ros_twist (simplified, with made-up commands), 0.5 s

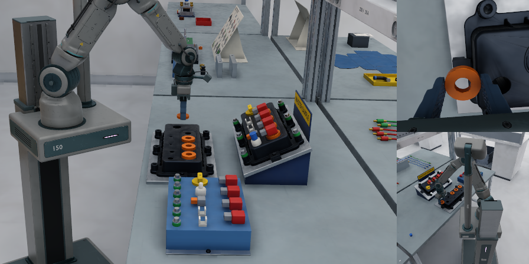R 228 403 93, 0 0 -100, 83 -56 0, 45. Base. Camera 1840 -726 780, -75 56 -36, 59 81 3

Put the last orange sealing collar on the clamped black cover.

twist: {linear: {x: 0.181, y: -0.090, z: -0.002}, angular: {x: 0.00, y: 0.00, z: 0.00}}
gripper: {position: 0.040}
cmd_vel: {linear: {x: 0.000, y: 0.000}, angular: {z: 0.000}}
